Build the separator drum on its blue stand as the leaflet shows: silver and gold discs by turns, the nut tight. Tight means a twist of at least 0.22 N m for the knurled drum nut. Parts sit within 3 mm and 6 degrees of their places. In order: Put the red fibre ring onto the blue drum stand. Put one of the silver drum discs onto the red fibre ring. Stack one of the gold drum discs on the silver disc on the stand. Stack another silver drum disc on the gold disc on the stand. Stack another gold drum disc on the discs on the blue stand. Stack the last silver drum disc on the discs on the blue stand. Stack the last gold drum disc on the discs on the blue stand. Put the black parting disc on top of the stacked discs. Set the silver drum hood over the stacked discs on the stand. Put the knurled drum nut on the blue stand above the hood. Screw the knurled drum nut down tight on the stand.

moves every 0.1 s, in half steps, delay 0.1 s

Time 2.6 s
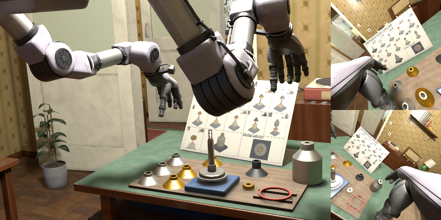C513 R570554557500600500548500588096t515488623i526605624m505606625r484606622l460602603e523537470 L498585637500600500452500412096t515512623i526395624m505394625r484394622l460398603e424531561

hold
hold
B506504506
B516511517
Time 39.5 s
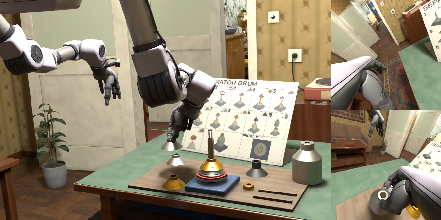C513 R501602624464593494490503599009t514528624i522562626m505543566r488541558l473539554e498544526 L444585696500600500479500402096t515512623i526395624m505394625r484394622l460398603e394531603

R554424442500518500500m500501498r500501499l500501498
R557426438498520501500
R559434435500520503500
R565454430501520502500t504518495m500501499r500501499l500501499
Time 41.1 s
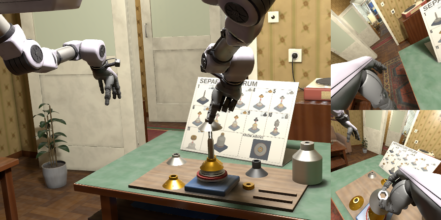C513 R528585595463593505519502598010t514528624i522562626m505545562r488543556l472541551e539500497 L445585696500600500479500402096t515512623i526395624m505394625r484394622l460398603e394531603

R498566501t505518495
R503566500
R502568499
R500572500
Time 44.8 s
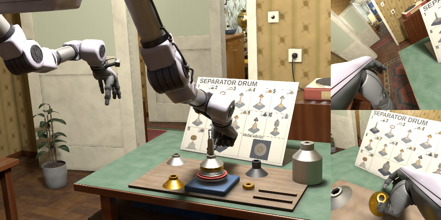C513 R533626646467593518555503584023t515520624i523573626m505544574r489540566l473538559e498542556 L444585696500600500479500402096t515512623i526395624m505394625r484394622l460398603e394531603

R500522500t500502500i500496500
R502514499t499505500i499493500
R500508500i499493500
Rt500505500i499493500
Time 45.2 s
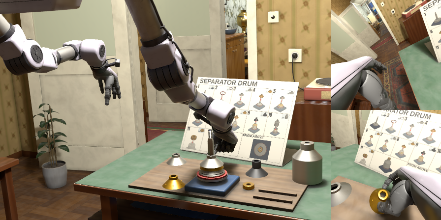C513 R533630646467593518555503584019t515522624i522569626m505544574r489540566l473538559e498541560 L444585696500600500479500402096t515512623i526395624m505394625r484394622l460398603e394531603

R500500500499502498500t500505500i499493500
R502500499499504498500t500505500i499493499
Rt500503499
R499502498500504500500t501510497i499489496m500500498r500500498l500500499
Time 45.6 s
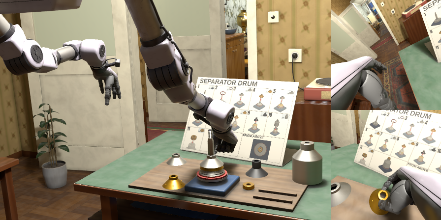C513 R533630647468593519556503583012t515527625i522563627m505544574r489540566l473538559e498542560 L444585696500600500479500402096t515512623i526395624m505394625r484394622l460398603e394531603

R499498498t502516495i499483493m500500497r500500497l500500497
R499478498500504500500t502518495i499483493m500500497r500500497
R500454497500506500500t503518495i499482493m500500497r500500497l500500498
R498430484500512500500m500500497r500500497l500500498
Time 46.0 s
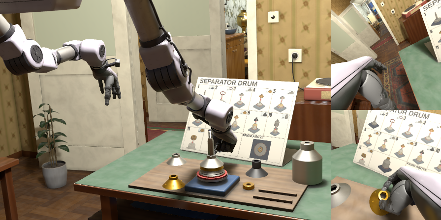C513 R533629646468593519558503582010t513528624i522561626m505544572r489540563l473538556e497542558 L444585696500600500479500402096t515512623i526395624m505394625r484394622l460398603e394531603

R496416468500516500500m500500497r500500497l500500498
R495414449501520502500m500500497r500501497l500500498
R494416438501524502500
R492418429500526500500m500500497r500501497l500501498
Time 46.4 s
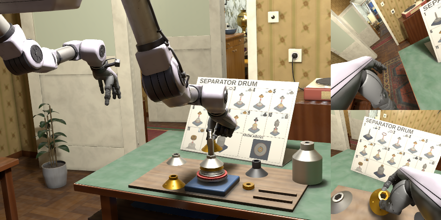C513 R532613641471593522566503575010t513528624i522561626m505544568r488541559l473538554e495545541 L444585696500600500479500402096t515512623i526395624m505394625r484394622l460398603e394531603

R491420427500524500500
R491420427501522502500m500500497r500501498l500501498
R492424429501520502500
R491428424500522500500
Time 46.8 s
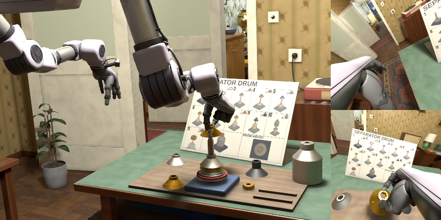C513 R531596626475593528578502562010t513528624i522561626m505544564r488542556l473539552e495544521 L444585696500600500479500402096t515512623i526395624m505394625r484394622l460398603e394531603

R491436420498522501500t505518495m500501499r500501500l500501499
R491456410498522501500
R490474403501522502500
R490492406500520500500
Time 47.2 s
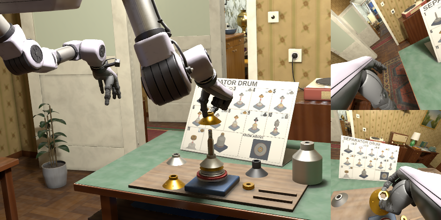C513 R529582607481593532588502547011t514527624i522561626m505545563r488543556l472540551e497534497 L444585696500600500479500402096t515512623i526395624m505394625r484394622l460398603e394531603

R491502420498516501500
R494508452498510501500
R499510481
hold
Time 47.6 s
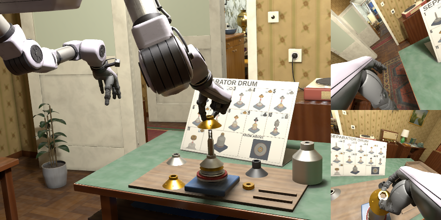C513 R527583594483593533592503538011t514527624i522561626m505545563r488543556l472540551e497529488 L444585696500600500479500402096t515512623i526395624m505394625r484394622l460398603e394531603

hold
R500502500500500500500
hold
R500504500
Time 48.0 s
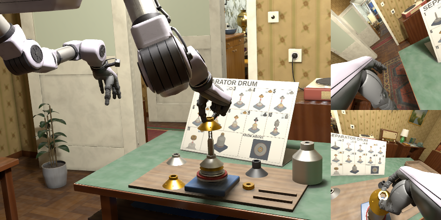C513 R527583594483593533592503538011t514527624i522561626m505545563r488543556l472540551e496529488 L444585696500600500479500402096t515512623i526395624m505394625r484394622l460398603e394531603

R502524503
R504546505
R501558504
R500558500
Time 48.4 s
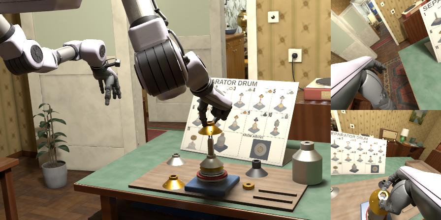C513 R527590594483593533592503538011t514527624i522561626m505545563r488543556l472540551e492532490 L444585696500600500479500402096t515512623i526395624m505394625r484394622l460398603e394531603

R500560500
R500562500
R500564500
R500560500
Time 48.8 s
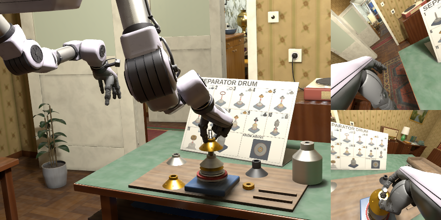C513 R527601594483593533592503538011t514527624i522561626m505545563r488543556l472540551e488535493 L444585696500600500479500402096t515512623i526395624m505394625r484394622l460398603e394531603

R500542500
R500520500
hold
R500502500498500501500
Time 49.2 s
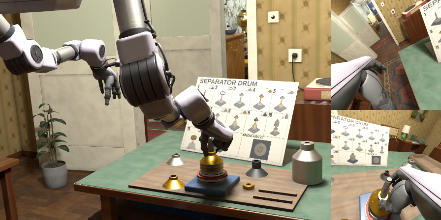C513 R528609594483593533592503538011t515527624i522561626m505545563r488543556l472540551e486537497 L444585696500600500479500402096t515512623i526395624m505394625r484394622l460398603e394531603

hold
hold
Rt503514497i499487496
Rt501505499i500496499
R500500500t500499500i500501500
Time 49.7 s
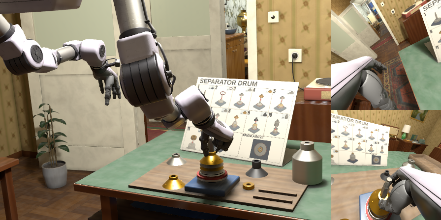C513 R528609594483593533592503538011t515527624i522561626m505545563r488543556l472540551e486537497 L444585696500600500479500402096t515512623i526395624m505394625r484394622l460398603e394531603

R500500500500498500500
Rt500499500
R502494496500500500500t500499500i500501500
R509468486500500500500t500497500i500503500
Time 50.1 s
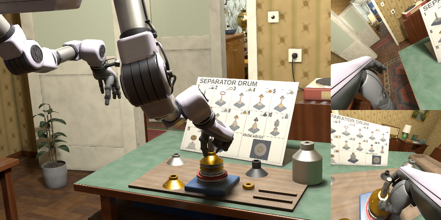C513 R528609594482593533592504539014t514525624i522563626m505545563r488543556l472540551e487537496 L444585696500600500479500402096t515512623i526395624m505394625r484394622l460398603e394531603

R518440474500494500500t501494500i501509500m500499503r500499503l500499503
R521416475500488500500t501494500m500499506r500498506l501498505
R513410491500484500500t500497500m500500506r500497507l501498505
R489424536500482500500m500500506r500498506l500499505
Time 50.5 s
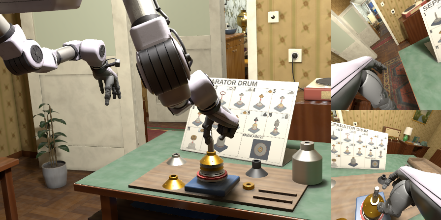C513 R531594590481593532589503545024t515519624i523572626m505544568r489541562l473538555e500526487 L444585696500600500479500402096t515512623i526395624m505394625r484394622l460398603e394531603

R469444575500480500500t500501500m500500505l500500504
R456458599501482502500m500499504r500500502
R454466603500484500500
R456486602500484500500r500500501
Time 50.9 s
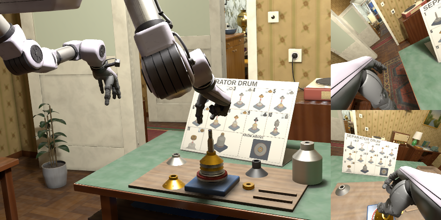C513 R523584608477593529583503556023t515520624i523572626m505543573r489540565l473538559e494537500 L444585696500600500479500402096t515512623i526395624m505394625r484394622l460398603e394531603

R454506603500482500500m500500501
R456532599500482500500
R461554588500484500500
R465572578500486500500
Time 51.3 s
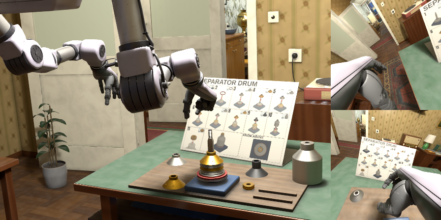C513 R515590628473593526575504566022t515520624i523572626m505543574r489540566l473538559e481547522 L444585696500600500479500402096t515512623i526395624m505394625r484394622l460398603e394531603

R467582574502486499500
R468586571502486499500
R471586569502486499500
R471588571500486500500
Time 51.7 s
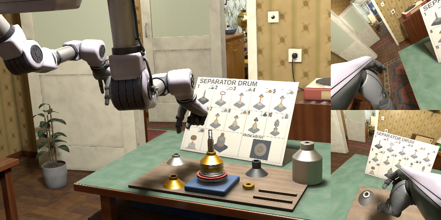C513 R509605641471593523569503573022t515520624i523572626m505543574r489540566l473538559e476548535 L444585696500600500479500402096t515512623i526395624m505394625r484394622l460398603e394531603

R473584567500486500500
R476574558502488499500
R480562544502492499500
R491540524
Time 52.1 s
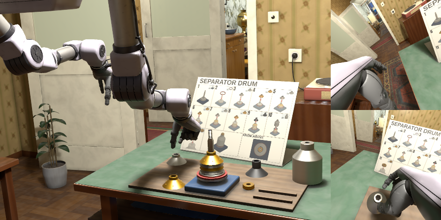C513 R502622656468593521560503580022t515520624i523572626m505543574r489540566l473538559e475546557 L444585696500600500479500402096t515512623i526395624m505394625r484394622l460398603e394531603

R499522506500498500500
R502510496
hold
hold
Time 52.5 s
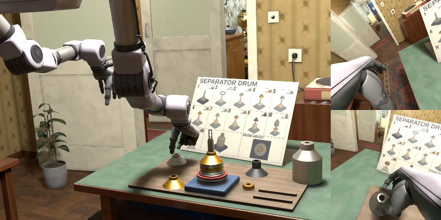C513 R502625657468593520560503580022t515520624i523572626m505543574r489540566l473538559e475546559 L444585696500600500479500402096t515512623i526395624m505394625r484394622l460398603e394531603

R500510500
R500520500
R500526500
R500522500t500502500i500497500
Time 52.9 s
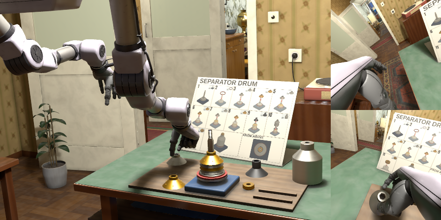C513 R502628657468593520560503580022t515520624i523572626m505543574r489540566l473538559e476545561 L444585696500600500479500402096t515512623i526395624m505394625r484394622l460398603e394531603

R502516499t500505500i499494500
R500508500i499494500
R500502500500502500500t500504500i499493500
R500500500500504500500t500504500i499493499
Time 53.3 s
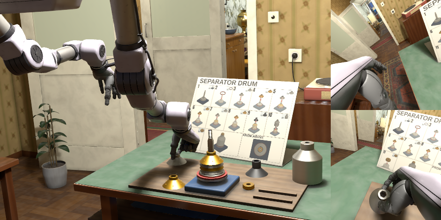C513 R502630657468593521560503580014t515525624i522565626m505543574r489540566l473538559e476545563 L444585696500600500479500402096t515512623i526395624m505394625r484394622l460398603e394531603

R499500498500504500500t500504500i499493499
Rt500502500i500496499
R500500500500504500500t501509498i499491497m500500498r500500499l500500499
R500498497t502515495i499485494m500500497r500500497l500500497
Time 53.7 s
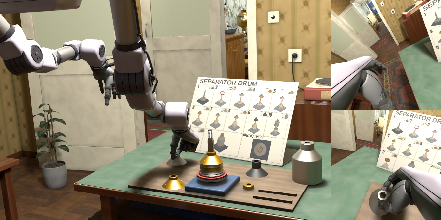C513 R502630657469593521562503579012t515526625i522562626m505543574r489540566l473538559e476545562 L444585696500600500479500402096t515512623i526395624m505394625r484394622l460398603e394531603

R505482484500504500500t502517495i499483494m500500497
R514466465500508500500t502518495i498483494m500500497r500500497l500500498
R527454435500512500500m500500497r500500497l500500498
R535450412500516500500t504517495m500500497l500500498
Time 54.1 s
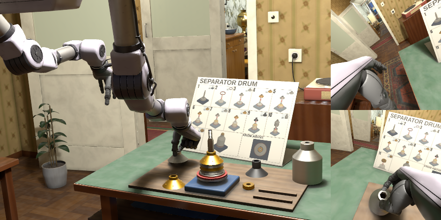C513 R505624650470593523566503575009t513528624i522561626m505543570r489540562l473538556e474547551 L444585696500600500479500402096t515512623i526395624m505394625r484394622l460398603e394531603

R539446404500518500500m500500497r500500497l500500498
R537440406500518500500
R534428415500518500500m500500497r500501497l500501498
R531420425500518500500
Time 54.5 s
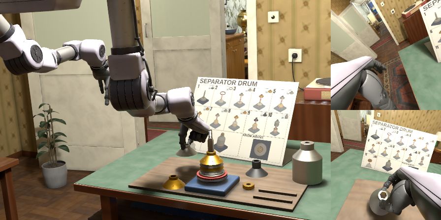C513 R511614633473593526574503567009t513528624i522561626m505543567r489540559l473538554e475548534 L444585696500600500479500402096t515512623i526395624m505394625r484394622l460398603e394531603

R527412433500518500500
R525406437500518500500t505516496i499482493m500501498r500501499l500501499
R525404439500518500500
R525408437500520500500
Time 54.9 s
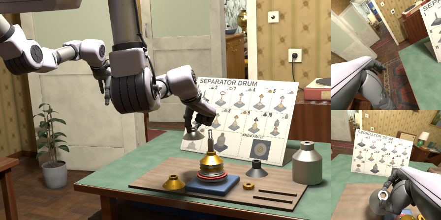C513 R517593617478593530584502555010t514528624i522561626m505544564r488542557l472539552e480544512 L444585696500600500479500402096t515512623i526395624m505394625r484394622l460398603e394531603

R532428422498520501500t504517495m500501499r500501499l500501499
R537454408498520501500
R538480407500518500500
R533498421500514500500
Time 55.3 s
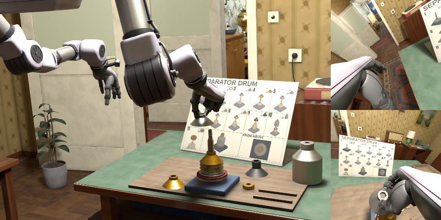C513 R524582602481593533590503544011t514528624i522561626m505545563r488543556l472540551e488537498 L444585696500600500479500402096t515512623i526395624m505394625r484394622l460398603e394531603

R520508453
R508508484500502500500
hold
hold
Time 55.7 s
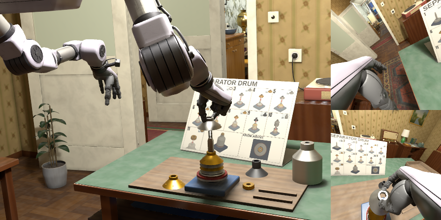C513 R527583594483593534592503539011t514528624i522561626m505545563r488543556l472540551e497528487 L444585696500600500479500402096t515512623i526395624m505394625r484394622l460398603e394531603

hold
hold
R501524502
R502546503
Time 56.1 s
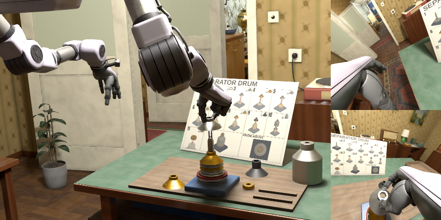C513 R527583594483593533592503540011t514528624i522561626m505545563r488543556l472540551e497528488 L444585696500600500479500402096t515512623i526395624m505394625r484394622l460398603e394531603

R500554503
R500552500
R502552499
R500554500
